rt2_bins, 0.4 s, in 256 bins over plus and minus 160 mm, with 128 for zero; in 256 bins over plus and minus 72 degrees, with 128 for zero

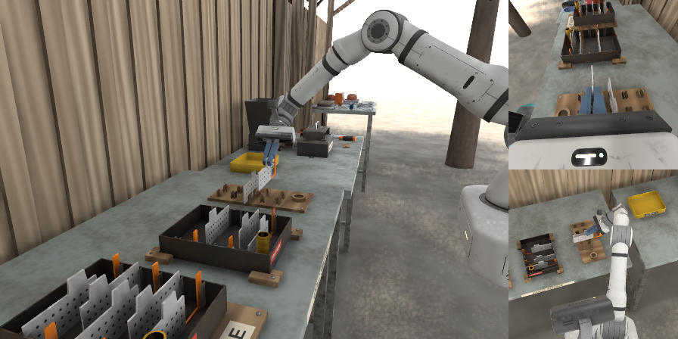R 664 2 122, -9 81 -57, 99 10 0, 3. Base. Camera 291 877 372, 41 -87 -28, -90 -43 0

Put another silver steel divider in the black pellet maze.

0 120 191 134 128 128 128 255 128 128 128
